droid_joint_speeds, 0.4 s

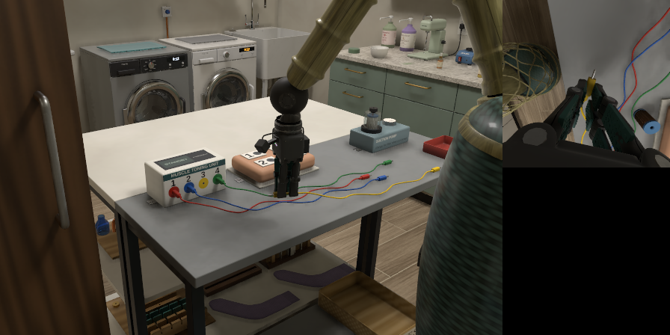R joints 158 5 9 129 -17 -31 -25, 563 -178 961, 0 0 -100, 71 -70 0, 11. Torso joints 571. Base. Camera 82 774 1478, 48 -78 -40, -85 -52 0

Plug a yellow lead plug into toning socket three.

[-0.04, -0.14, -0.06, -0.31, 0.34, -0.22, 0.42, 1.00, 0.000, 0.000, 0.000, 0.000]
